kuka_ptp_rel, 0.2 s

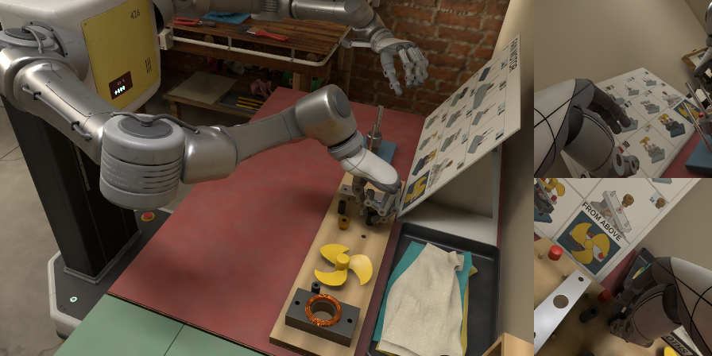R joints 83 45 -88 105 48 -70 82, 712 -80 49, 1 -9 -100, 100 9 0, 6, tips 17 39 135, 26 62 135, 6 61 135, -11 45 64. L joints 26 69 -18 102 124 -27 -43, 690 325 119, 45 -58 -69, -54 43 -72, 39, tips 14 -23 134, 25 -79 136, 7 -79 135, -11 -80 132. Torso joints 558. Base. Camera 785 -778 677, -30 72 -63, 92 39 1

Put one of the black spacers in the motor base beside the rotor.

R: PTP_REL {A1 0.59, A2 0.28, A3 0.48, A4 0.27, A5 0.85, A6 -0.46, A7 -0.40}
R: GRIP(0.0)
R: SET_thumb({thumb_x -1.0, thumb_y 0.8, thumb_z 0.1})
